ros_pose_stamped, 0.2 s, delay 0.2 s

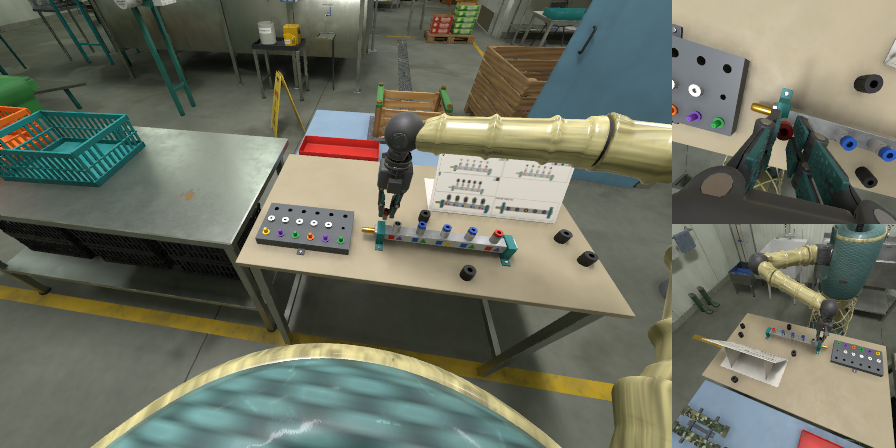R 672 -57 107, 0 1 -100, -1 -100 -1, 18. Base. Camera 128 11 619, 66 10 -74, 15 -99 0
pose: {position: {x: 0.6715, y: -0.0566, z: 0.1066}, orientation: {x: -1.000, y: 0.003, z: 0.000, w: 0.007}}
gripper: {position: 0.0182}
base: {forward: 0.0000, left: 0.0000, turn_left: 0.000}

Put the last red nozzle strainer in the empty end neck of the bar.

pose: {position: {x: 0.6650, y: -0.0978, z: 0.1030}, orientation: {x: -1.000, y: 0.003, z: 0.001, w: 0.004}}
gripper: {position: 0.0095}
base: {forward: 0.0001, left: 0.0000, turn_left: 0.000}
